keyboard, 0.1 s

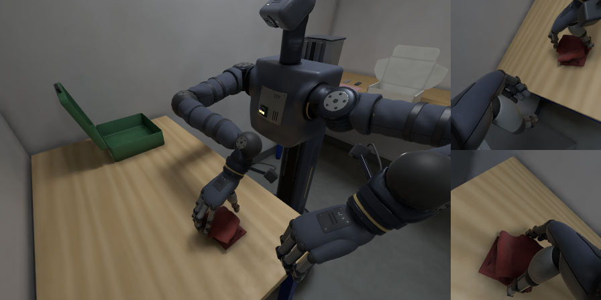R -25 492 389, -2 100 -1, -79 -2 -62, 96, tips 15 -12 123, 21 101 126, 4 106 126, -12 107 121, -28 105 102. L 136 379 216, 0 100 0, 100 0 0, 36, tips 15 -21 124, 21 -72 125, 4 -72 125, -12 -73 122, -27 -75 109. Base. Camera 540, -1 56 83, 100 2 0

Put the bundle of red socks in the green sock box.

R> f9
